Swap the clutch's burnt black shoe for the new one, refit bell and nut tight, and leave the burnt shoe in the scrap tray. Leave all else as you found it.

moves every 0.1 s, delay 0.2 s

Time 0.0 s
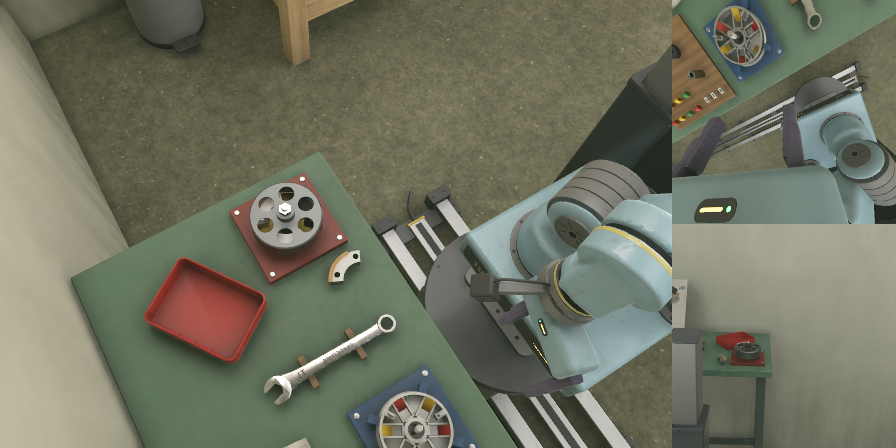C567 R553672292466594491478501597072e651635281

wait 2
R500500502
R501499504499499499500
R501498506498499498500e496494503
R501498509497499497500e494494502
R501499511496498496500e493491504
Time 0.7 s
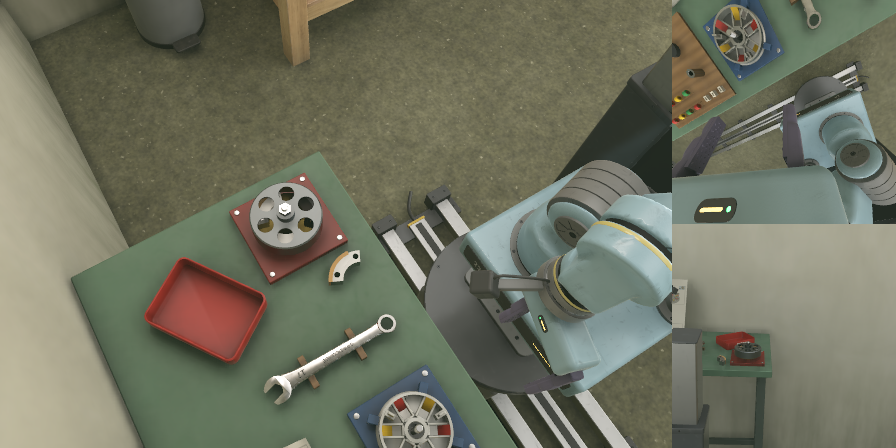C567 R554671293467594489477503597072e650634282

R503498514495497496500e492489507
R503497515495497496500e491487508
R503497517494497495500e489486509
R504497518492497494500e487484511
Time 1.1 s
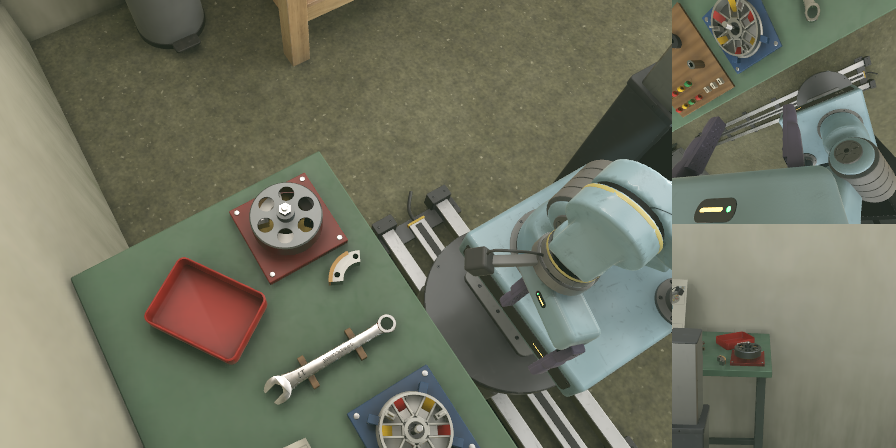C567 R555670299473595481473511596072e647629285

R505497519491496494500e486483513
R506498521490496495500e485482514
R506498521488496495500e484481516
R507497521487495495500e482481518
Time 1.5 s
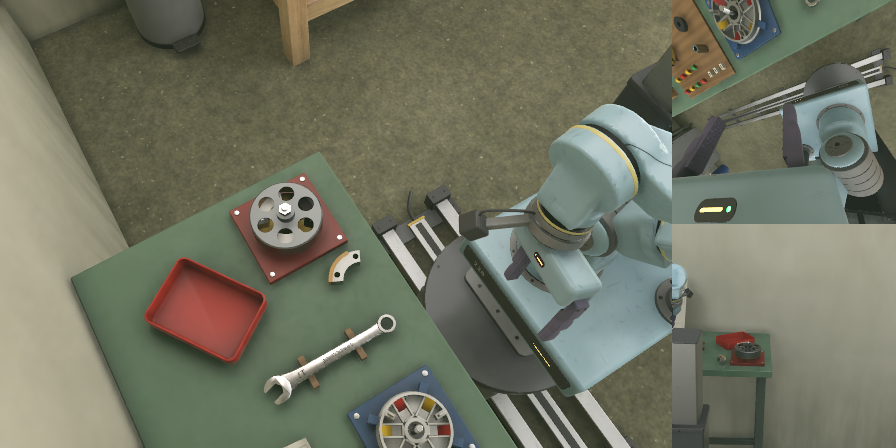C567 R557669307482593467469527591072e641622291

R507497521486495496500e481481520
R507497522484496497500e480480523
R507497522483496498500e480480526
R505495522484496499500e481481530
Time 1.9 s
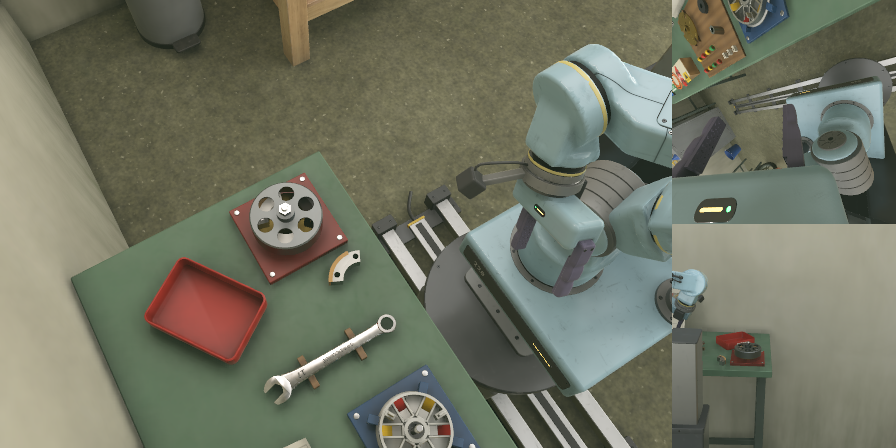C567 R560668317490584446465548581072e633613300

R501494524487496500500
R495494525492496499500e485483538
R489495524498496498500e487486538
R484496523503496498500e487488537
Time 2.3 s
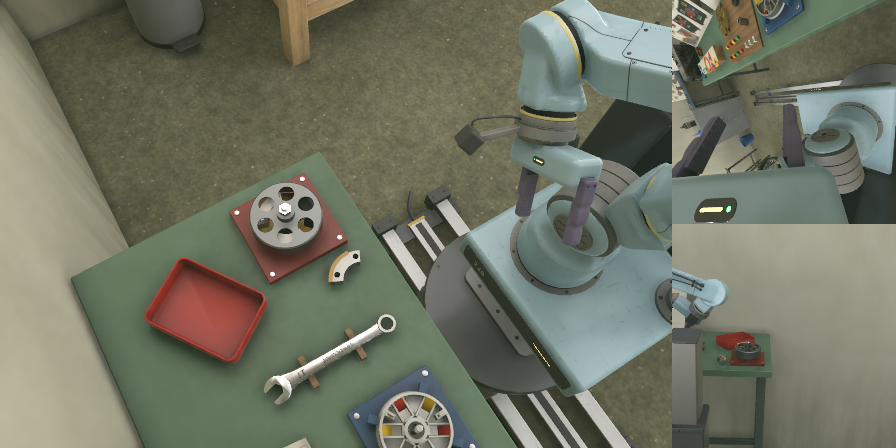C567 R561666327495572430461563568072e625605314

R481498522506497498500e486490534
R478500520507498497500e483492530
R476501519507498498500e480493528
R473503518507498498500e478494526
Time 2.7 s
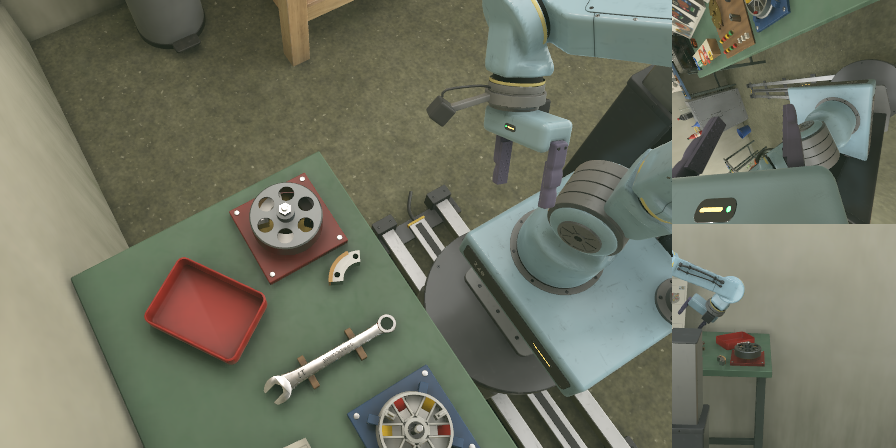C567 R553665337501576435460560570072e619601330

R471504517507498498500e475496524
R469506516508498498500e473497521
R469507514509498499500e472498517
R467509511509498499500e471499513
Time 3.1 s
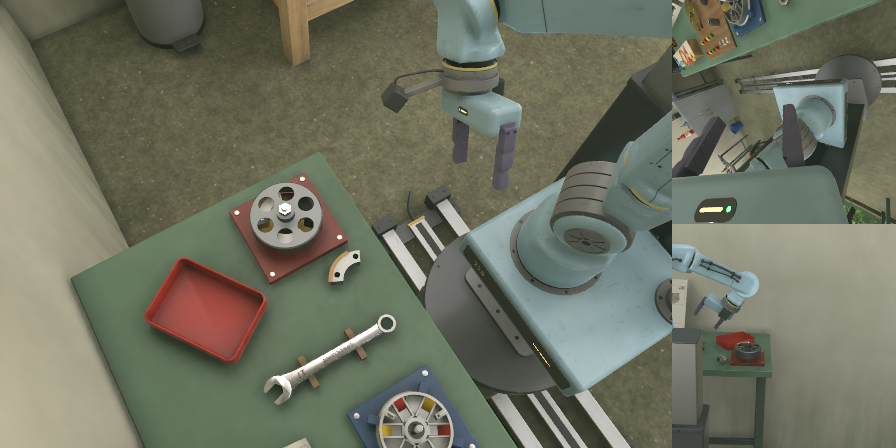C567 R540667345506583444460553575072e608599341

R467509509509499500500e470500510
R466510507509499500500e470501507
R467510505509499500500e470503504
R465511503510499500500
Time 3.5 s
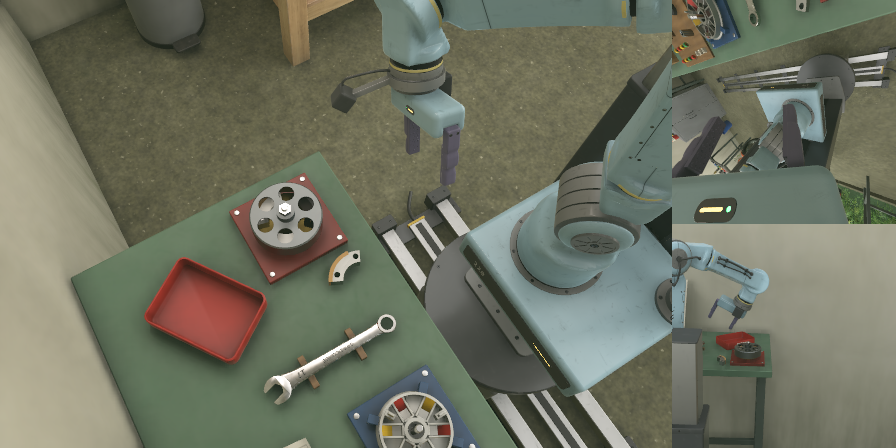C567 R526671349508590456458543580072e594598345

R467511501510499501500
R468511500509499502500
R469510498509498502500e474505492
R471509496509498502500e476505488
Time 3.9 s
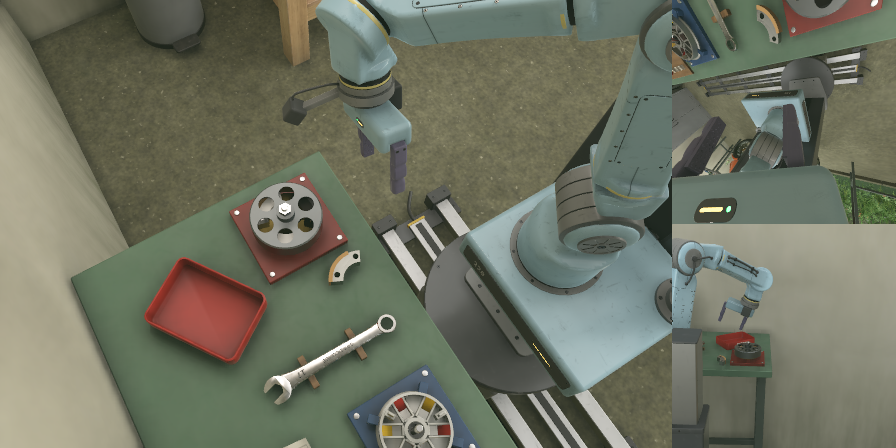C567 R511676350509595470457531585072e581600346

R472509494509499502500e478506488
R474508495508499503500e481506490
R475507493508498503500e482506489
R478507492507498503500e484506489
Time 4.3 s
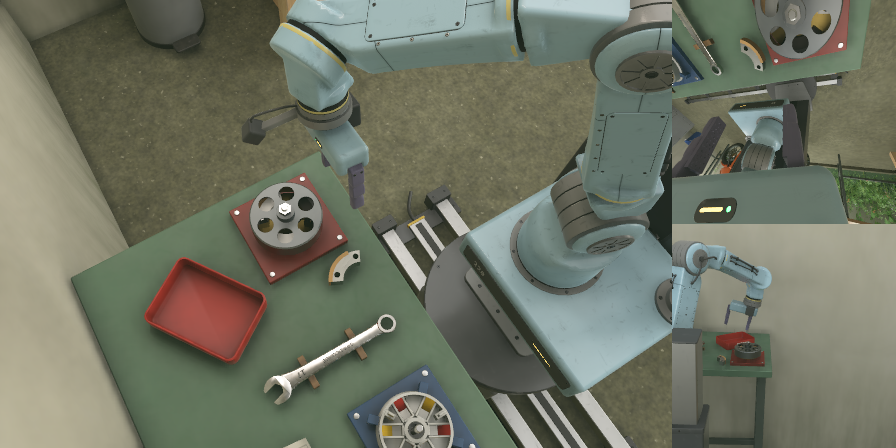C567 R499679348506598483454518587072e571603341

R480506493507499503500e486505489
R482505493506499503500e488505490
R485505493505499502500e489505490
R487503494504499502500
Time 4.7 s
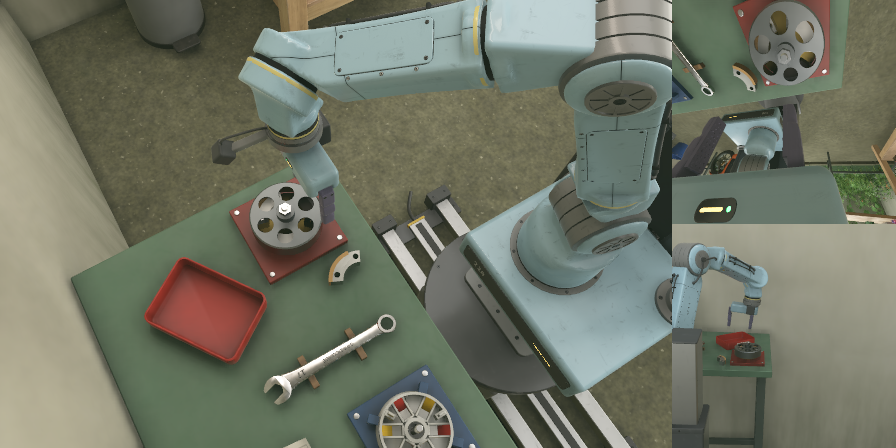C567 R489682345503600493452507587072e565605336

R489502494504499502500
R492502495503499502500
R494502496502499501500
hold
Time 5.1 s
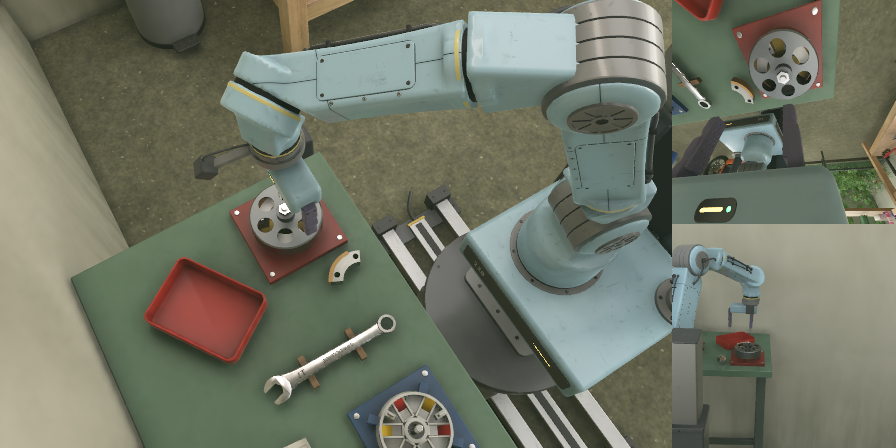C567 R484683343500600499450501587072e562607333

R498501499
R500500500
hold
hold
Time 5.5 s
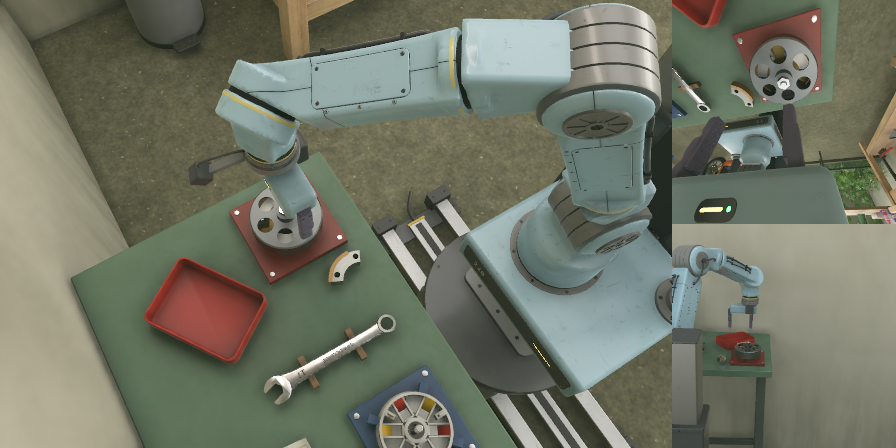C567 R483684342500600500450500587072e561607333

R499508503500500500460
R498516505500499501460
R498519506500499501460
R499518505500499500468
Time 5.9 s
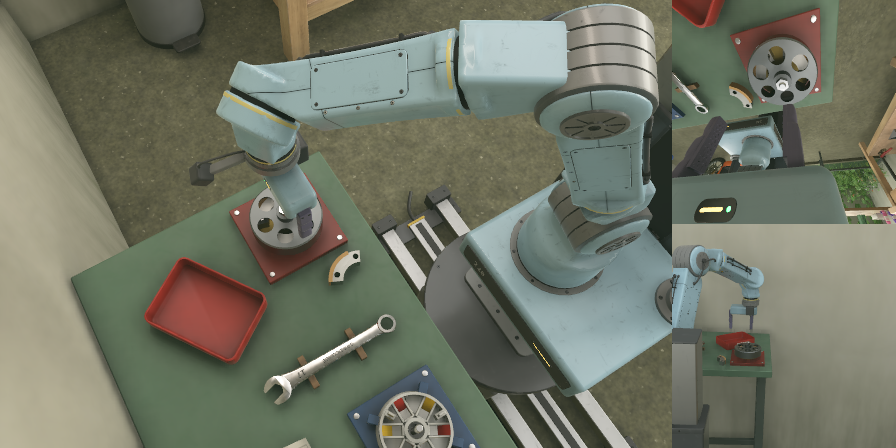C567 R483687344500600500450500586060e559608333

R499519503
R499519501
R500518500
R500517500
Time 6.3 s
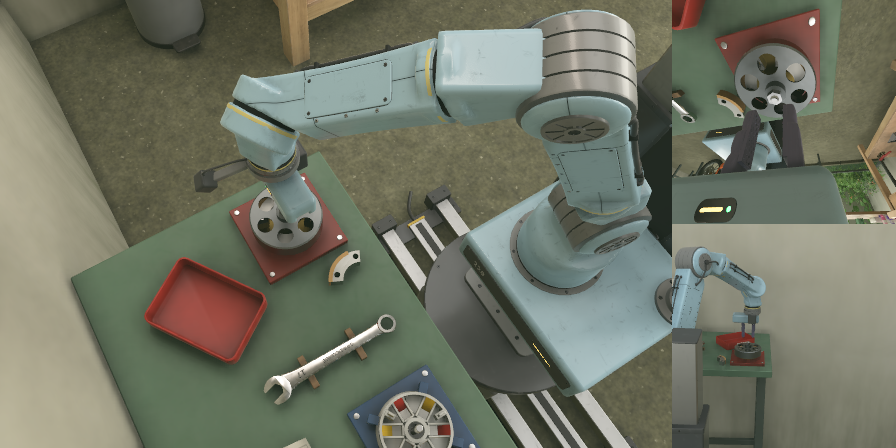C567 R483695345500600500449500586028e556610332

R501512499
R502507498
hold
hold
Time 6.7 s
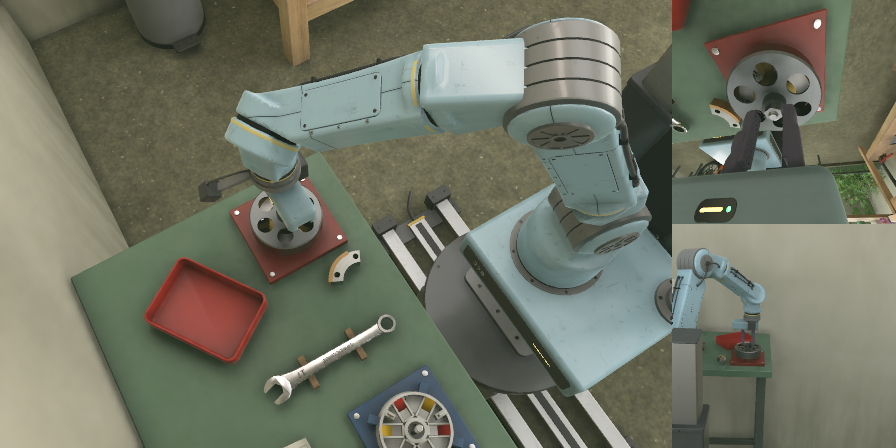C567 R483701345500600500449500586028e554611332

hold
R500500500500500500472
hold
hold
hold
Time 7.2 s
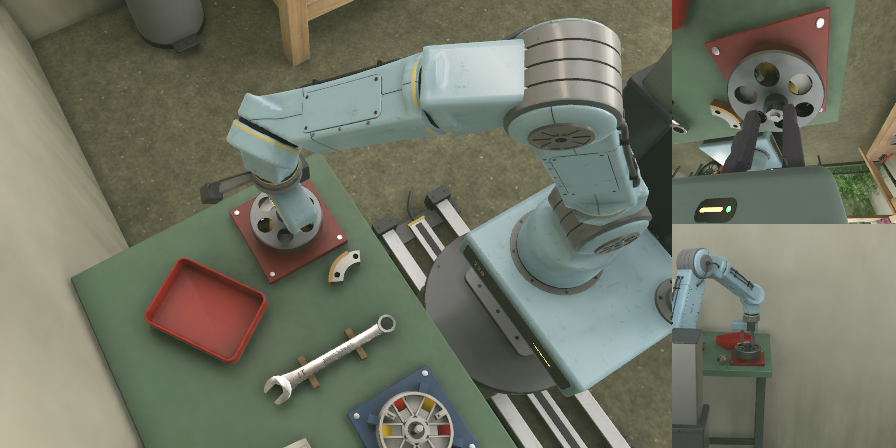C567 R483701344500600500449500586023e554611332

hold
hold
R499500501500499500500
R499500500500491500500
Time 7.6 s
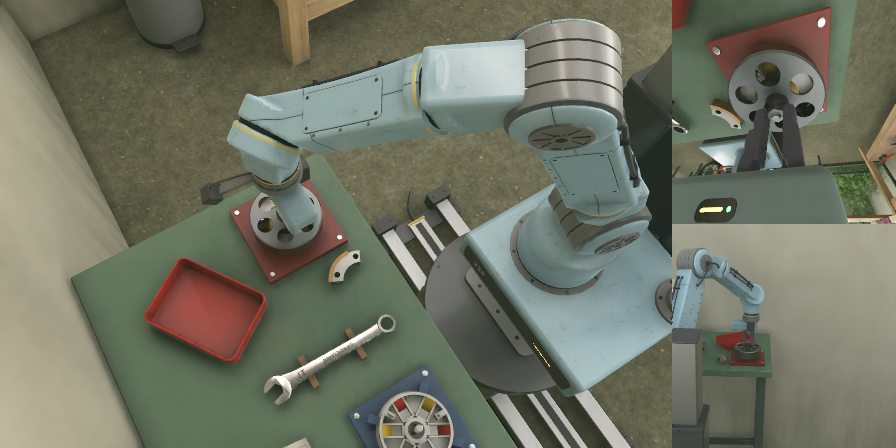C567 R483701344500600500449500586016e554611332

R498500499500479500500
R497500498500463501500
R497499497500450501500
R498499497501445500500
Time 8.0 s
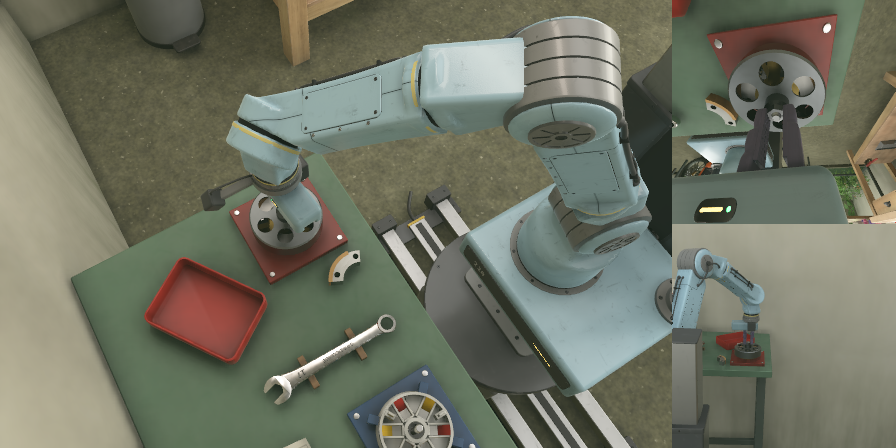C567 R483701344500600500436500577016e554611333

R498499496501442500500
R499499496500444501500
R500499496500444501500
R501499497500444501500
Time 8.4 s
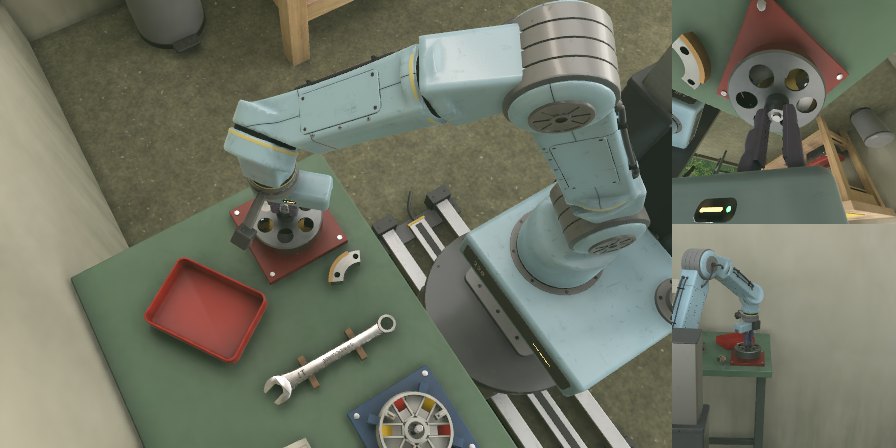C567 R482701342500600500400500498016e554610338

R501499497501445500500
R502499498501447501500
R502499498500446501500
R503499499500446500500
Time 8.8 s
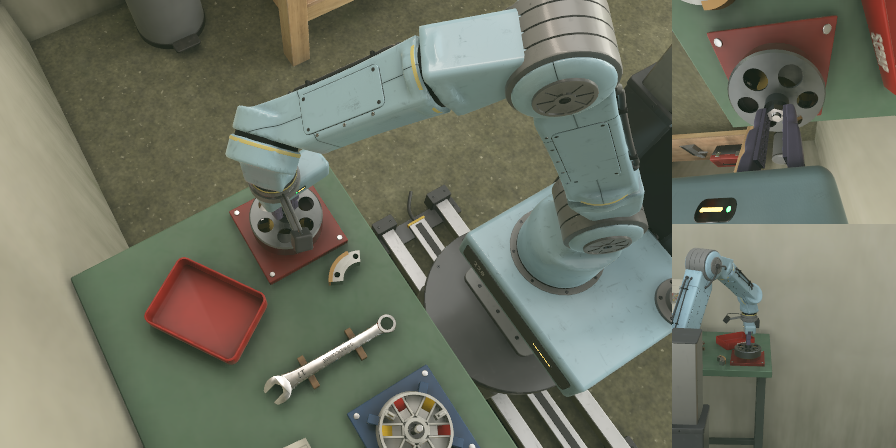C567 R483701341500600500435500424016e555610342

R503499500500446500500
R503499500500445501500
R503499501500447501500e503499514
R503499502500447501500
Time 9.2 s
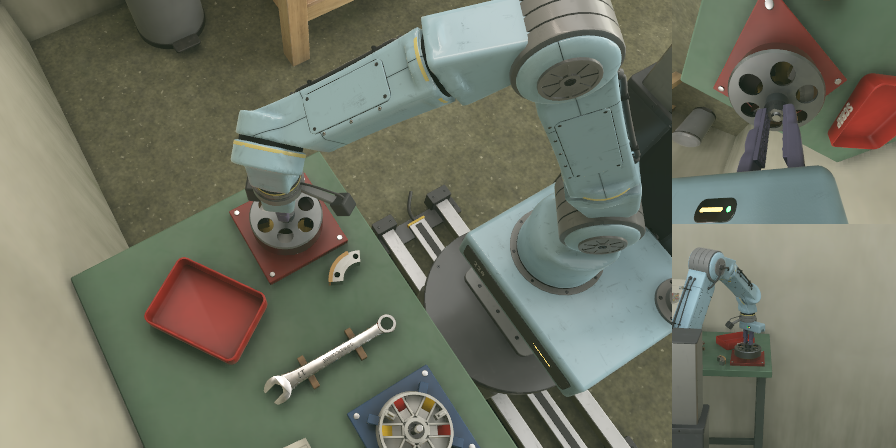C567 R485701340500600500511500401016e556609346

R502499503500446501500
R502499503500446501500
R501499504500447501500
R500499504500447501500
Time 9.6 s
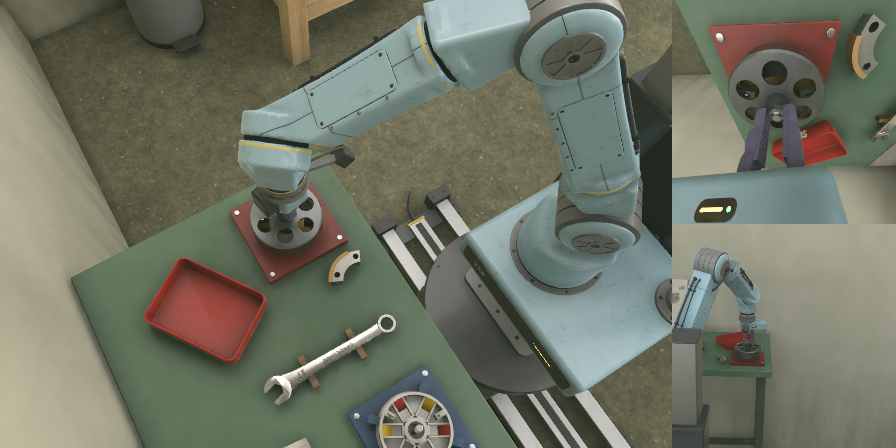C567 R486701341500600500580500440016e556609352

R500499504500447501500
R499499504500447501500
R498499504500446501500
R498499503500453501500
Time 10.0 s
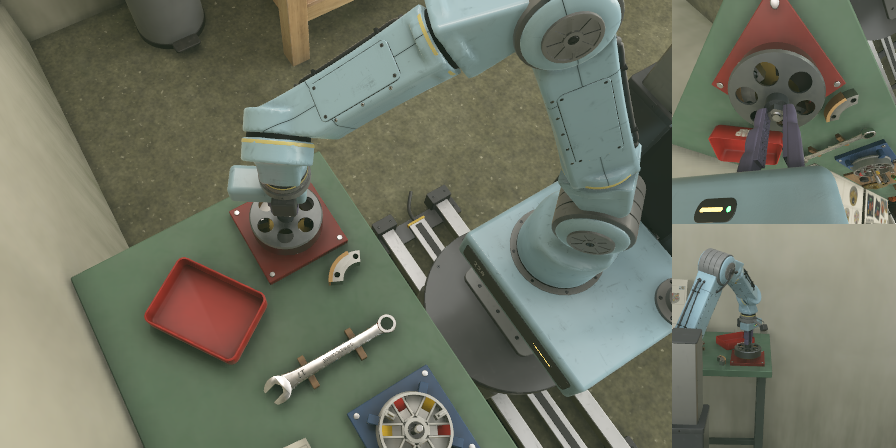C567 R486701343500600500599500517016e556610357

R498499502500473501500
hold
R499499500500499500500
hold
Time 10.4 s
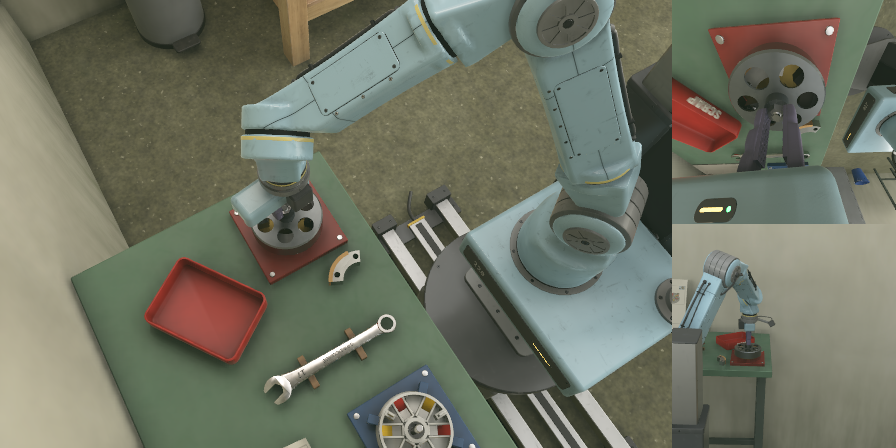C567 R486701344500600500576500565016e556611360

hold
R501499501500501500510
R502500502500505500509
R503500500500523500500
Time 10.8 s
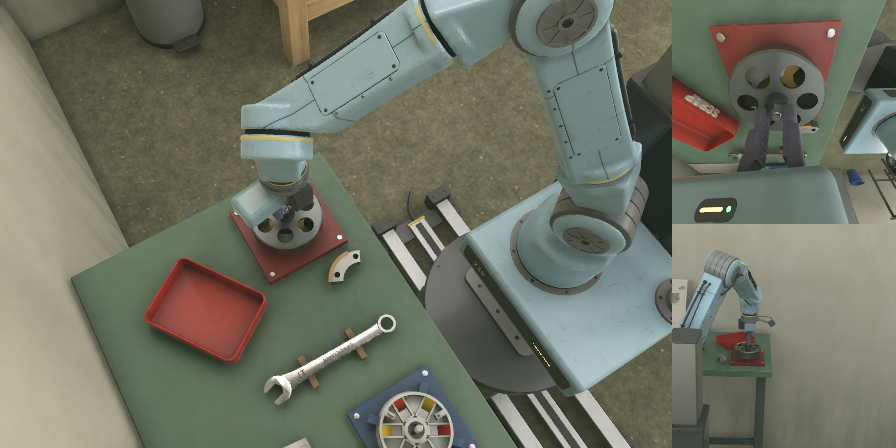C567 R486701344500600500575500566016e556611360

R503500497500542500500e502497492
R502500495500551500500
R501501495500552500500
R500500494500552500500
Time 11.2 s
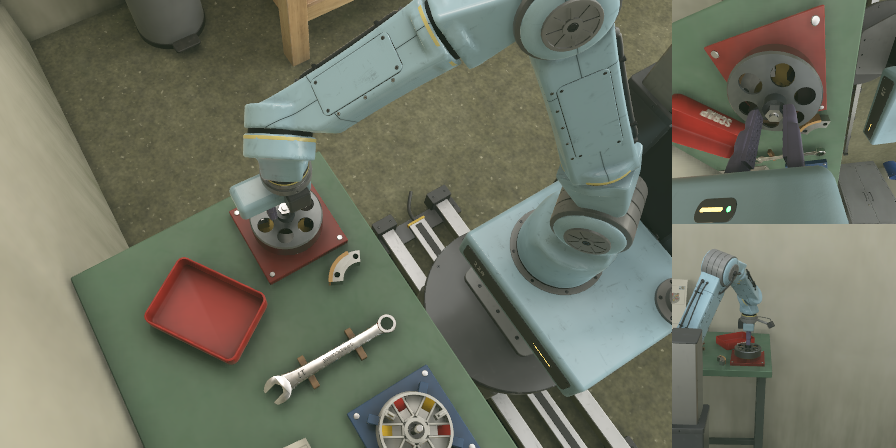C567 R487701343500600500596500529025e557610357

R499500495500552500500
R498500495500553500500
R497500496500552500500
R496499497500552500500
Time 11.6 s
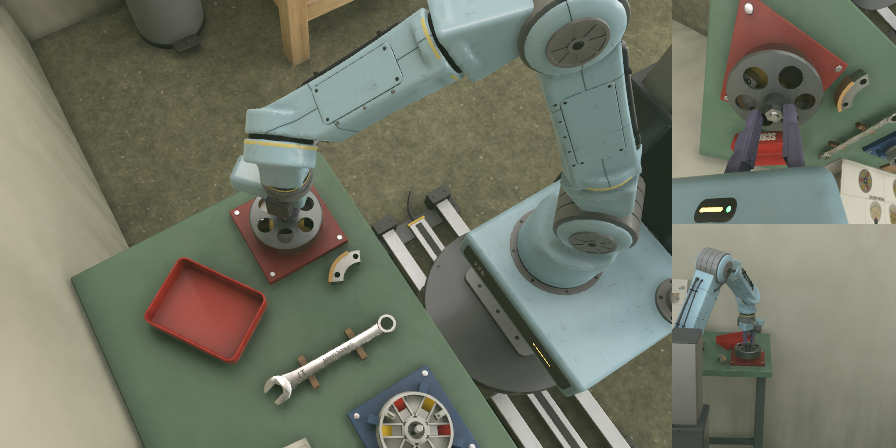C567 R487701341500600500588500452025e557609351

R495500497500552500500
R495500498500552500500
R495500499499554500500
R495500500499554500500
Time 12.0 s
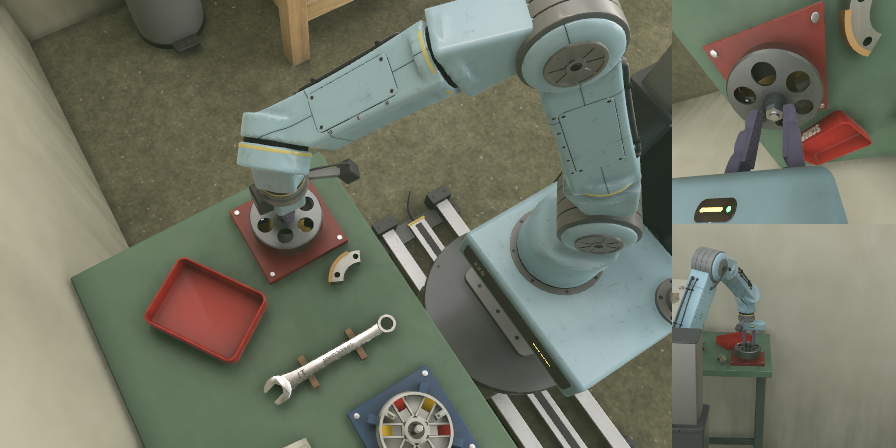C567 R485701340500600500527500404025e556609346

R495500501500555499500
R495500502500554499500e496503493
R496500504500555500500
R497501505500555500500
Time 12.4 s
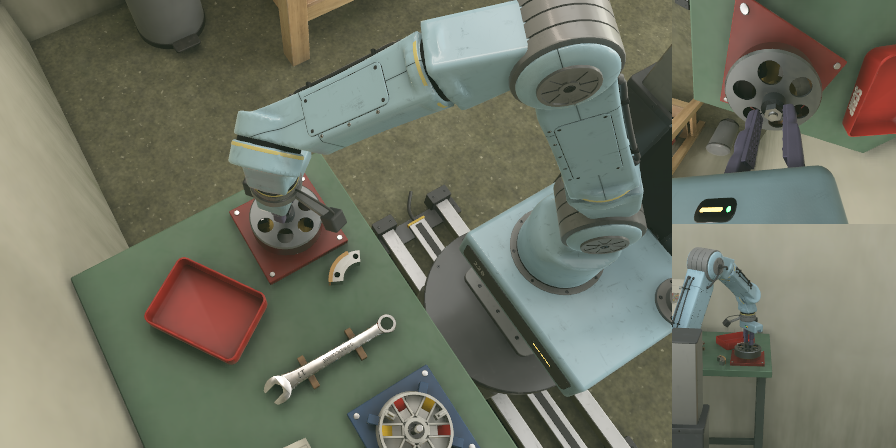C567 R483701340500600500448500415025e554610342

R498500504499555500500
R498500505499555500500
R499500506500554500500
R500501505500555499500
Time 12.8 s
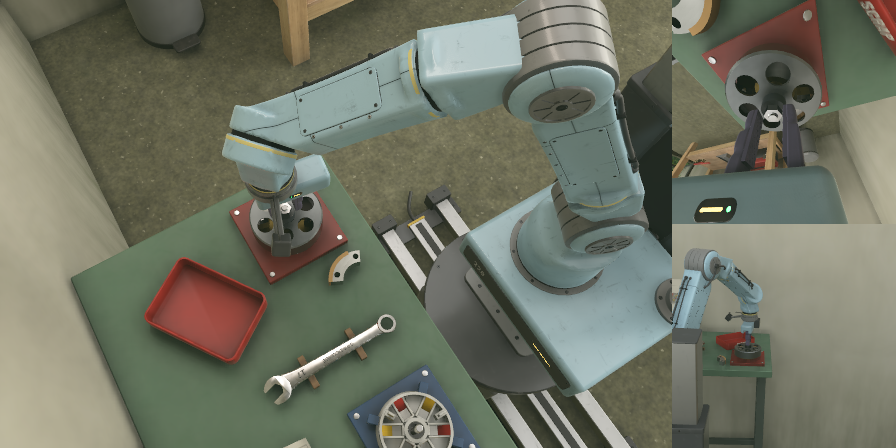C567 R482701342500600500402499481025e554611338

R502500505499555500500
R503500504500555500500
R504500504500555500500
R505500503500555500500e502500491
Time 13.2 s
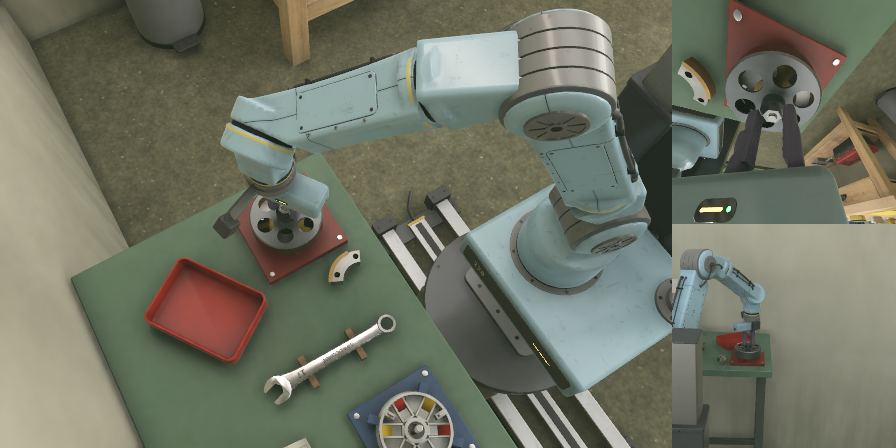C567 R482701344499600500420500559025e553611332

R505500502499546500500
R502500501499525500500
R500500500500507500500
hold
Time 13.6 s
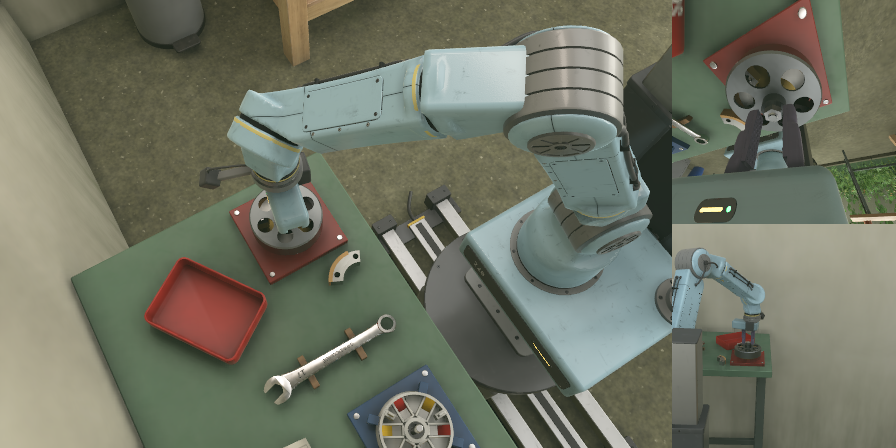C567 R484701345500600500479500598025e554611329

hold
R501500498500499500475
R501500497500495500500
R499500497500476500500
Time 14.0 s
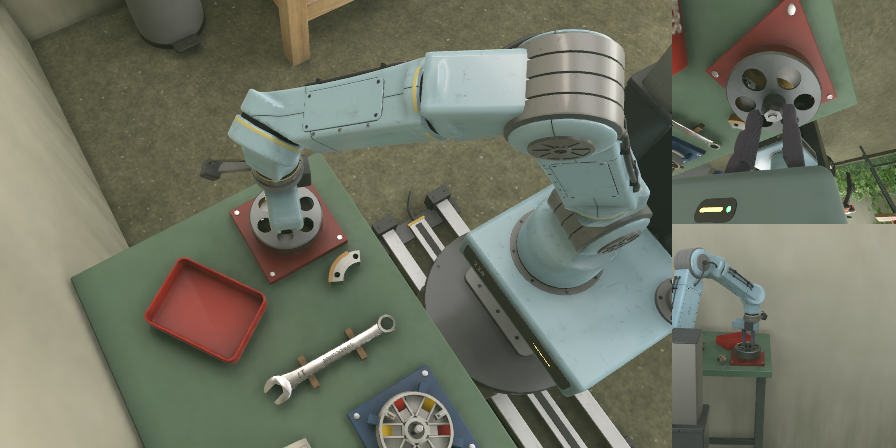C567 R484701345500600500481500598025e554611329

R497500498500456500500
R497500498500447500500
R497500497500446500500
R498500497501446500500
